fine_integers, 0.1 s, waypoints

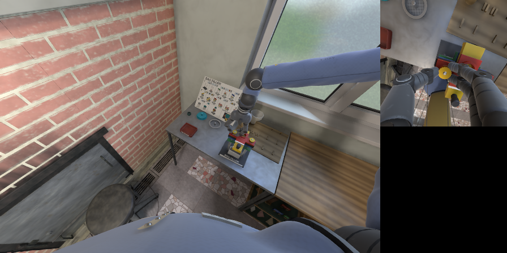R 650 -265 1013, 0 0 -100, -29 -96 0, 18, tips 0 -21 176, 15 19 178, -15 20 178. Base. Head 2 50. Camera 134 -4 1670, 64 3 -77, 4 -100 0
65002,-26453,101348,-31064,4662,-24,1822,0,-2116,17604,1517,1906,17785,-1517,2006,17784,0,0,0,357,8729

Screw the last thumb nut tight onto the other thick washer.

65114,-26466,101340,-29350,11155,-69,346,0,-770,17107,1517,755,17399,-1517,1011,17469,6,11,8,402,8727
